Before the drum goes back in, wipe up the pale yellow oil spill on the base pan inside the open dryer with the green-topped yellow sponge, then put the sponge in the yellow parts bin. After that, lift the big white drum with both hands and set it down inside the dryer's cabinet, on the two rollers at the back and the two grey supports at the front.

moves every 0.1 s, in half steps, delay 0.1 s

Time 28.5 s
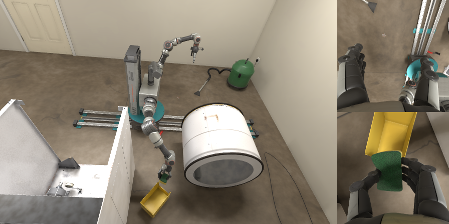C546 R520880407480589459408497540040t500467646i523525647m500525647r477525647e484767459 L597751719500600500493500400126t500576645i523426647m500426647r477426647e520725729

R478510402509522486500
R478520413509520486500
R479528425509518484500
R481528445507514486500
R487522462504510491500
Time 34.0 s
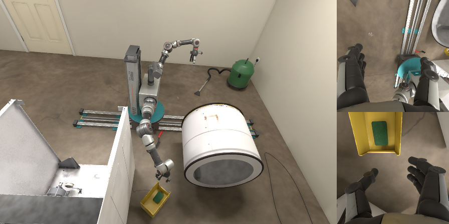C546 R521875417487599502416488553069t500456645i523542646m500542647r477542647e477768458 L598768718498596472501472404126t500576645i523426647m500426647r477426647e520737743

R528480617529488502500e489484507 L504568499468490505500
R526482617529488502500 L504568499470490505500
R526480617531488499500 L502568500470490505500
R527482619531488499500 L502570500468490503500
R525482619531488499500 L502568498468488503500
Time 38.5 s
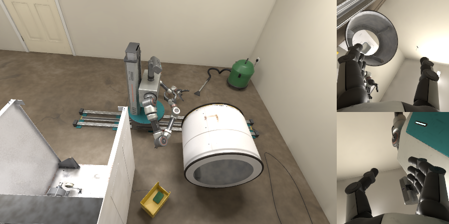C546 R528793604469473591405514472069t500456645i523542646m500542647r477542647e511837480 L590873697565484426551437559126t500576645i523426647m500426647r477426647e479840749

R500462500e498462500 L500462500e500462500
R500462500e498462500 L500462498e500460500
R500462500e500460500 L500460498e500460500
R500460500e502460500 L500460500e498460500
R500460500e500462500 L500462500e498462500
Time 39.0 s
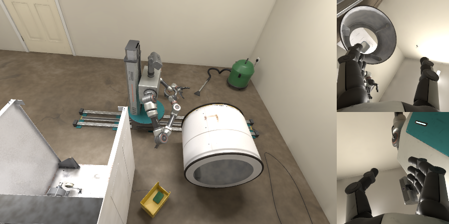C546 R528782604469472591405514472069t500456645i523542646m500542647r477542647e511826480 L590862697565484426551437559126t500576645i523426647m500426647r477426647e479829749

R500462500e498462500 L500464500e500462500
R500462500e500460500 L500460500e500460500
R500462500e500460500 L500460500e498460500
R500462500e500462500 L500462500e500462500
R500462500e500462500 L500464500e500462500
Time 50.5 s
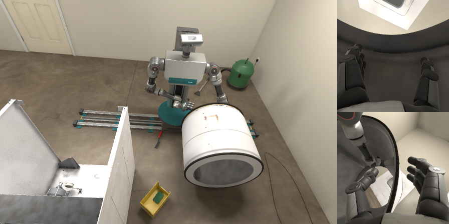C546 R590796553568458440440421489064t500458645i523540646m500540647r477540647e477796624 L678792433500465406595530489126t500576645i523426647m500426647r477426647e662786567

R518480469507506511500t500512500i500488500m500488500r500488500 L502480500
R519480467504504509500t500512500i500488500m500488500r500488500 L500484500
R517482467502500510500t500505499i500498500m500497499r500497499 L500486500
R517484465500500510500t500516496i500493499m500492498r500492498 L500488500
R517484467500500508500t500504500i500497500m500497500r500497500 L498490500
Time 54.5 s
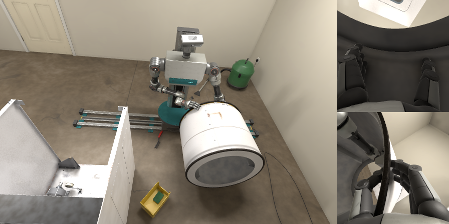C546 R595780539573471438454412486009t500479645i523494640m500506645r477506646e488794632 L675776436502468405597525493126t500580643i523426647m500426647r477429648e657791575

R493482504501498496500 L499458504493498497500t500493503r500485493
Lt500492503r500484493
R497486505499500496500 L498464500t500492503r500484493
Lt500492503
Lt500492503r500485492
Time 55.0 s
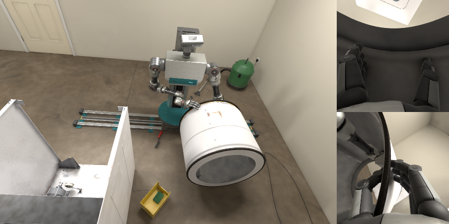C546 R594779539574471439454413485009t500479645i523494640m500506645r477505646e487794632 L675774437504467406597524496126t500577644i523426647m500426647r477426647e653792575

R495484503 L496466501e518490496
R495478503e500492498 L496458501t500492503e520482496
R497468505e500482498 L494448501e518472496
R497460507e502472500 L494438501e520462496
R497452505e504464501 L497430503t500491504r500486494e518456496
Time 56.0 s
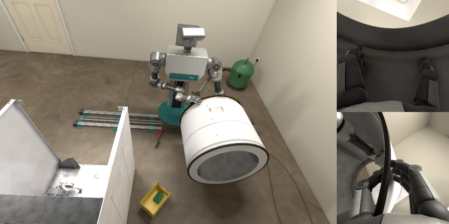C546 R594762539574471439454413486009t500479645i523494640m500505645r477505646e487779632 L675758436505468406597524496126t500576645i523426647m500426647r477425647e653778575

R497450505e502460500 L497430503e518452496
R497448505e504460499 L497426503r500487494e518452496
R497446505e504460501 L495424503e520452496
R495448507e502460502 L495426503r500488494e520452496
R495450507e502460500 L495430503e518452496
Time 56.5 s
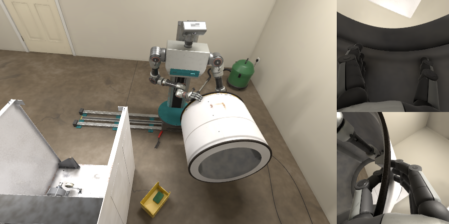C546 R594752539574471439453413486009t500479645i523494640m500505645r477505646e487770632 L676747436505468406597524496126t500576645i523426647m500426647r477425647e653769575

R497448507e502460500 L495430503r500488493e518452496
R497448505e502460500 L495428503e520452496
R495448505e504460501 L495426503e520452496
R495450507e502460502 L495428503t500491503r500488494e520452496
R495450507e502460500 L495430503e520452496
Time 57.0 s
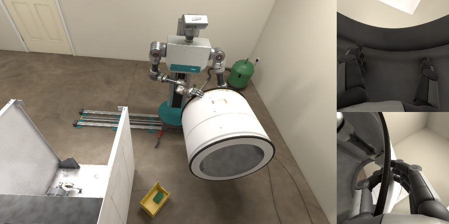C546 R594741539574471439454413486009t500479645i523494640m500505645r477505646e487759632 L676736436505468406597524497126t500576645i523426647m500426647r477425646e653758575

R495448507e502460500 L495428503e520452496
R495448505e504460501 L495426505r500489495e520452496
R495448507e504460501 L493424506e520452496
R495448507e502460502 L493428504e521450495
R495450507e502460500 L493430504r500489495e520450496
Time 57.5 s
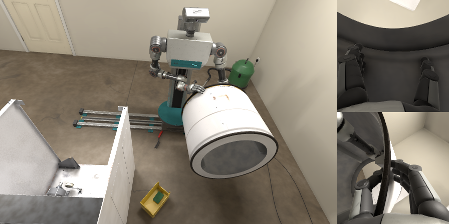C546 R594728539574471439454413486009t500479645i523494640m500505645r477505646e487745632 L676724436505468406597525496126t500576645i523426647m500426647r477425646e653744575

R495448507e504460501 L495428505t500490503r500490495e520450496
R495448507e504460499 L495426505e520452496
R495448507e504460499 L495428505e520452496
R495448507e502460500 L493428504t500492503e520452496
R495452507e502460500 L495432503t500495502r500489495e511454493
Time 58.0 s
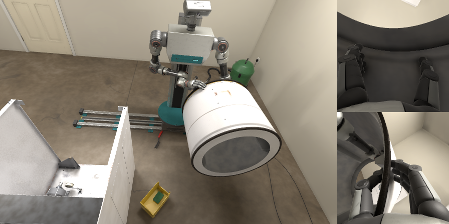C546 R594717539574471439454413486009t500479645i523494640m500505645r477505646e487734632 L676713436504467406597524495126t500571646i523426647m500426647r477427646e655733576

R495458507e499462496 L493438504t500496502e507456494
R495468507e499472496 L493448506t500498501r500488495e507466494
R496478509e497486497 L495458505e505482495
Re500496498 Lt500499501
Lt500500501
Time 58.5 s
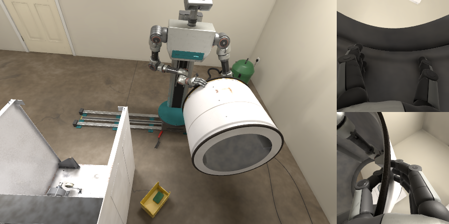C546 R594713539574471439454413486009t500479645i523494640m500505645r477505646e486728631 L676709436503467406597524495126t500571646i523426647m500426647r477427647e656726576

Lt500501500r500487494
Lr500486494
Lt500502499r500485494
R494486510500498500500 L493472506t500503499r500484493
R491486516499496504500 L489484515498498498500
R485486526499496506500 L485494526498494500500t500503498r500483492
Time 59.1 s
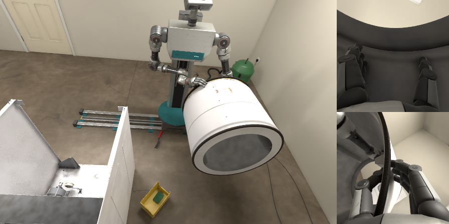C546 R594713539575472440455412485009t500479645i523494640m500505645r477505645e485728631 L675709437503467406597524494126t500573647i523426647m500426647r477429648e656726577

R479486542499496504500 L478496540496494501500t500504498r500482491
R475488551498496500500 L476486550494494499500r500481491
R473490553500496498500 L478478558495494497500t500504498r500480490
R470488550500496498500 L481474560497492497500r500478489
R470486548500494498500 L485472559497490497500
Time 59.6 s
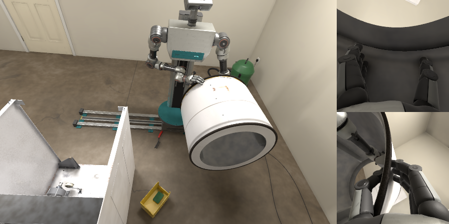C546 R589714548578475442459410484009t500479645i523495640m500505645r477504645e478725637 L672714447505466406597525496126t500574645i523426647m500426647r477431649e650729586

R469484544500492498500 L486470558497490497500t500504498r500476488
R466482540500492498500 L491466559497488497500r500476488
R467478536499492496500 L493464559497488497500t500505498r500475487
R468474532499490496500 L495460559497488497500r500475487
R471474527498490498500 L495460552497488497500r500474486
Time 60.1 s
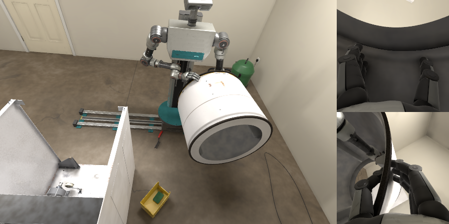C546 R581712560582476448461410481009t500478646i523495640m500505645r477504645e461720638 L670712464512467406597525504126t500574645i523426647m500426647r477430648e637733602

R476476520 L497462540497490497500t500505498r500473486
R483480516500496498500 L496466526r500472485
L497470513495496497500t500506497r500472485
L495474505r500471484
hold
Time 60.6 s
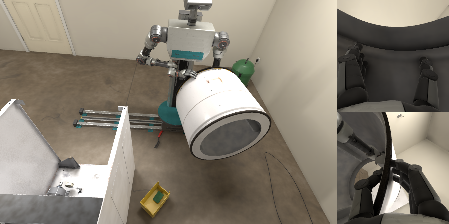C546 R577710563584476451462410479009t500478646i523495640m500505645r477504645e456718637 L671710471517466407596525509126t500574645i523426647m500426647r477430648e632733606

Lr500470483
Lt500507497r500469483 B500499500
Lr500469482 B500496502
Lr500468482 B500491504
Lt500509496r500468480 B500486506
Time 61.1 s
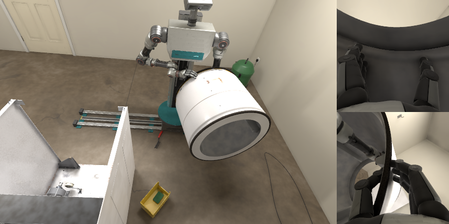C546 R577710563584476451462410479009t500478646i523495640m500505645r477504645e455718637 L670710471517466408596526508126t500573646i523426647m500426647r477429649e632733607

B500481508
Lt500510495r500467478 B500476511
R495488505499498496500 Lr500466477 B500471513
Lt500511495 B500467514
Lr500465476 B499463516
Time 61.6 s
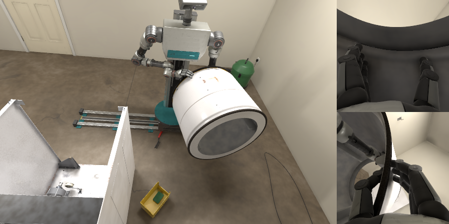C546 R565710564586475455462410478009t500478646i523495640m500505645r477504645e438719631 L663710477520466408596525512126t500574645i523426647m500426647r477430650e617733611

Lt500511495r500466477 B498459518
Lr500468478 B498454519
Lt500512494r500469479 B497450521
Lr500470480 B495447523
Lt500512494r500472481 B494444524
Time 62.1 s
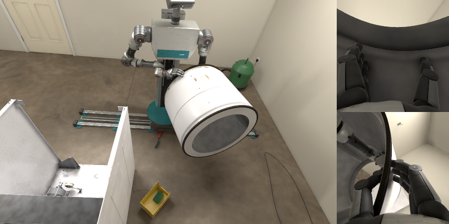C546 R544710566589475462464410475009t500478646i523495640m500505645r477504645e411719624 L647710486527466410595525519126t500574645i523426647m500426647r477431650e591733617

Lr500471480 B493441525
L494474501499496496500r500470482 B492438526
Lr500471485 B490436527
Lt500508496 B488434528
Lr500470486 B487432529
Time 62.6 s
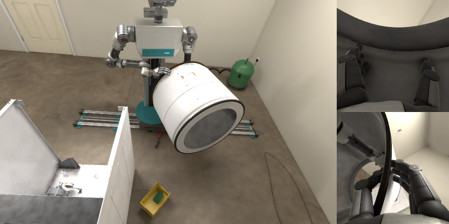C546 R517710569592475470467410472009t500478646i523495640m500505645r477504645e382719616 L627711499536466413593525528126t500577644i523426647m500426647r477433645e561733623

L495472503t500507496r500469486 B484431530
B482431530
Lt500507497r500469486 B481431530
Lt500507497r500469486 B480431530
Lt500507497r500469485 B478431530
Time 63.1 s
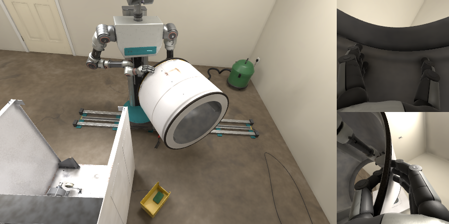C546 R478710574595475482470410468009t500478646i523495640m500505645r477504645e335719602 L597710519547466418588525540126t500576645i523426647m500426647r477432646e512733635

R495490503 Lr500468485 B476432530
Lr500468483 B475434529
Lr500467482 B474437529
B474439528
Lr500467482 B473441527
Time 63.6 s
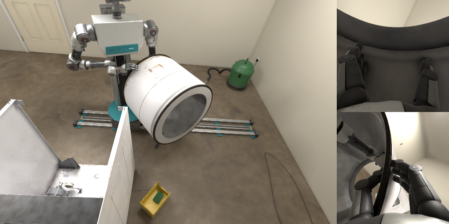C546 R443710580597475493474410465009t500478646i523495640m500505645r477504645e298719591 L567710538556466424583525550126t500575646i523426647m500426647r477431648e470733644

B472444526
Lt500510495r500467481 B473447525
Lr500467480 B474450524
Lr500466479 B474454523
Lt500511494r500464477 B475458521
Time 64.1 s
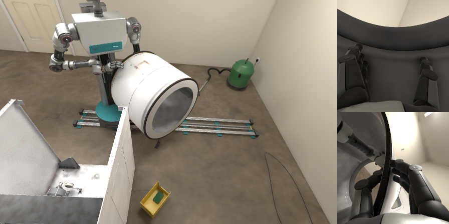C546 R412710584597475503478410462009t500478646i523495640m500505645r477504645e268719582 L540710555562466430578525557126t500574646i523426647m500426647r477430650e434733652

Lt500512494r500463476 B476461519
B478465518
Lr500463475 B480469516
B482474514
Lr500462475 B484477512
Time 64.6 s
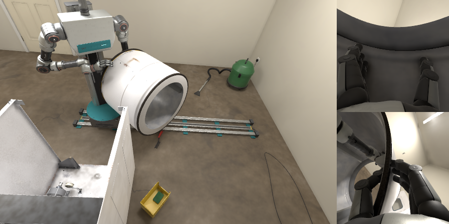C546 R391710588596475510481410461009t500478646i523495640m500505645r477504645e248719576 L520710568567466434574525563126t500574645i523426647m500426647r477430648e409733656

B486481510
Lr500462475 B489485508
Lr500461475 B493489506
Lr500461475 B495493504
Lr500460474
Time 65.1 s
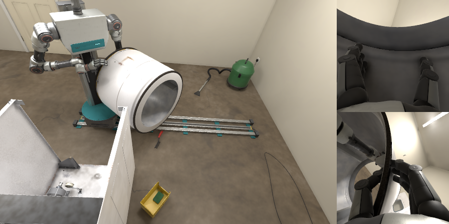C546 R381710589596475513482410460009t500478646i523495640m500505645r477504645e240719573 L511710574570466437571525566126t500574646i523426647m500426647r477429647e398733657

B498498495
B497496483
Lt500513494r500461473 B494491469
B491487456
B489484446
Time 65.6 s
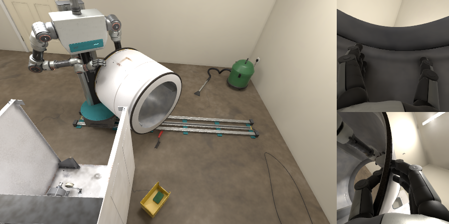C546 R376710586597475506480410461009t500478646i523495640m500505645r477503644e232719582 L505711562566466433575524561126t500577645i523426647m500426647r477427647e398733652

B488482438
Lt500508495 B488479432
B489477429
B490477428
B492478431
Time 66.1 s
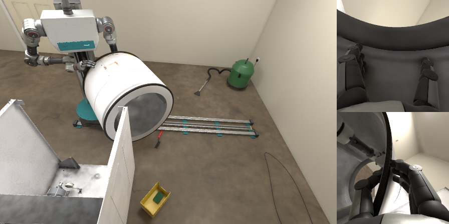C546 R354710576595475482470410468009t500478646i523495640m500505645r477503644e213719608 L473710520547466418588525540126t500577644i523426647m500426647r477425646e391733632

Lt500508496 B494479437
B495481445
B497485454
Lr500465474 B499489466
B499493480
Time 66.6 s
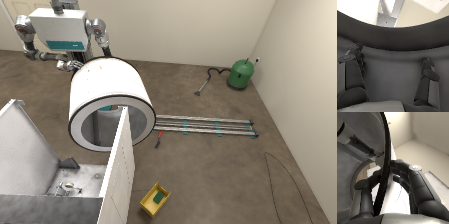C546 R333710569589475462464410475009t500478646i523494640m500505644r477504645e203718629 L436710488528466410594528519126t500576644i523426647m500426647r477425646e382733617

Lr500465475 B499498493
hold
Lr500466477
Lt500508497r500466478
Lt500507497r500467478
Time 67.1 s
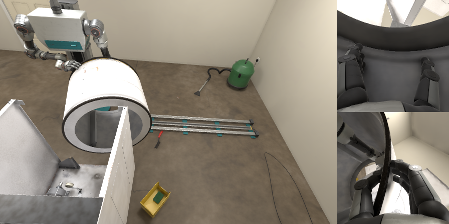C546 R332710569588475460464410476009t500478646i523494640m500505644r477503644e203719630 L434710486526467410595526518126t500577644i523426647m500426647r477425645e382733616

Lr500467479
Lr500468479
Lr500468480
Lr500469480
Lt500506497r500469481
